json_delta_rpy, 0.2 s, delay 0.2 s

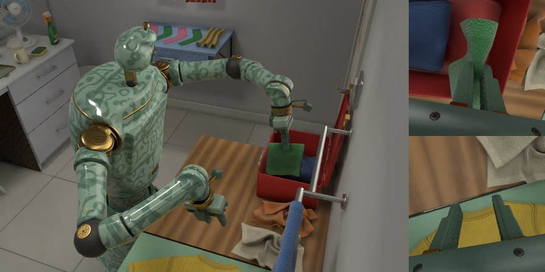R 511 -275 151, 21 25 -95, 98 -6 20, 39. L 656 77 202, 23 -17 -96, -2 -98 18, 10. Base. Camera 752 -948 1026, -29 74 -61, 94 34 -4

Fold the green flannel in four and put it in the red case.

{"left": {"position": {"x": -14.3, "y": 11.7, "z": 19.5}, "rotation": {"roll": 2.4, "pitch": 0.4, "yaw": 0.0}, "grip": 0.04}}
